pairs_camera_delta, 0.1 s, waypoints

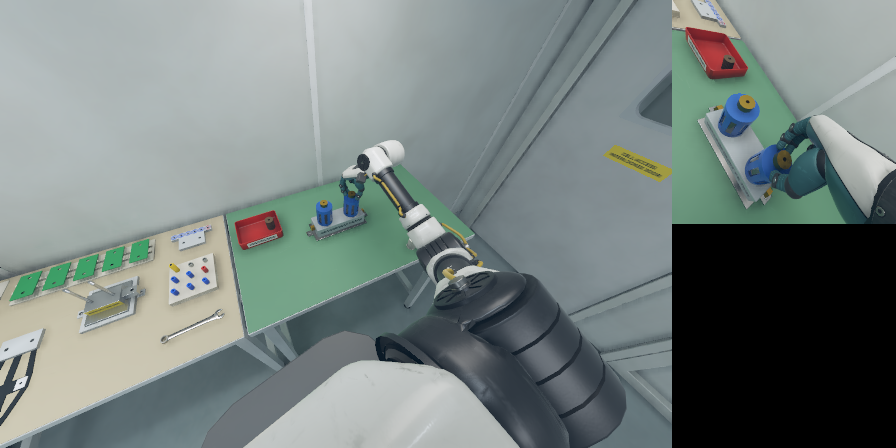R 58 -107 811, 2 64 77, -78 -47 41, 31, tips 15 24 124, 24 70 125, 6 70 126, -10 40 65, -22 39 59. Base. Head -34 50. Camera 701, 0 -64 -77

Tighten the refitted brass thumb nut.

position x=+1 y=-2 z=+1 rotation rx=-0.4 ry=-21.7 rz=-25.2 grip=-8 thumb thumb_x=+0 thumb_y=+3 thumb_z=+0 index index_x=+0 index_y=-4 index_z=+0 middle middle_x=+0 middle_y=-6 middle_z=-1 ring ring_x=+0 ring_y=+0 ring_z=+1 little little_x=+0 little_y=+0 little_z=+0 | base forward=+0 left=+0 turn_left=+0.0 | head pan=+0.2 tilt=+0.0
